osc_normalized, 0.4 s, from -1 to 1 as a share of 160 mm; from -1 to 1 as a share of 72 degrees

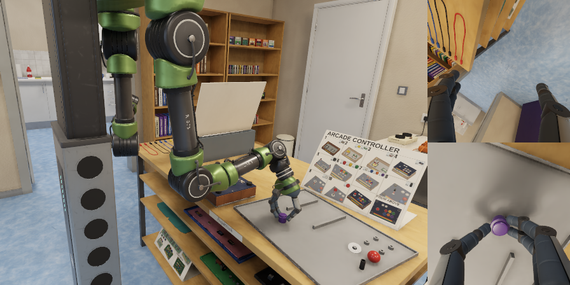R 486 -278 834, 0 0 -100, -26 97 0, 25, tips 0 -21 145, 12 21 146, -12 21 147. L 166 595 941, 16 53 -83, -85 -36 -39, 126, tips 0 75 145, 12 -74 147, -12 -74 147. Base. Camera -236 -837 1366, 55 78 -29, 82 -57 4

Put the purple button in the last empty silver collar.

[-0.011, 0.059, 0.190, -0.001, -0.006, 0.021, 0.84, 0.000, 0.007, -0.003, 0.000, 0.000, 0.000, 0.000, 0.000, 0.000, 0.000, 0.000, 0.000, 0.000, 0.000, 0.000, -1.00, 0.000, 0.000, 0.000, 0.000, 0.000, 0.000, 0.000, 0.000, 0.000, 0.000, 0.000, 0.000]
